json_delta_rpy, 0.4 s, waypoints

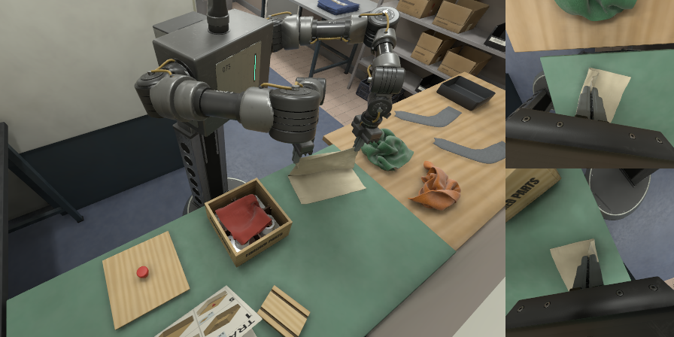R 379 28 962, 0 0 -100, -81 58 0, 2. L 533 237 962, 0 0 -100, 81 -59 1, 2. Base. Camera 613 -569 1639, -37 52 -77, 79 62 4

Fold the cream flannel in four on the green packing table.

{"right": {"position": {"x": -27.2, "y": 16.9, "z": 9.0}, "rotation": {"roll": -0.1, "pitch": 0.1, "yaw": 0.5}, "grip": 0.00}, "left": {"position": {"x": -25.3, "y": 19.8, "z": 9.3}, "rotation": {"roll": 0.2, "pitch": 0.1, "yaw": 0.6}, "grip": 0.00}}
